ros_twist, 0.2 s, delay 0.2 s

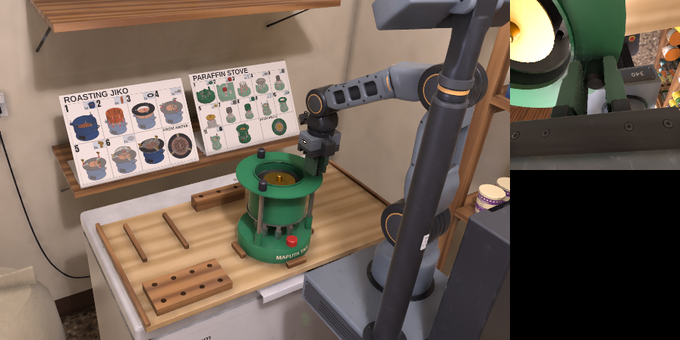R 365 42 267, 0 0 -100, -1 -100 0, 21. Base. Camera -493 789 925, 72 -47 -52, -52 -85 5

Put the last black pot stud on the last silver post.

twist: {linear: {x: 0.000, y: 0.000, z: 0.000}, angular: {x: 0.00, y: 0.00, z: 0.00}}
gripper: {position: 0.036}
cmd_vel: {linear: {x: 0.000, y: 0.000}, angular: {z: 0.00}}
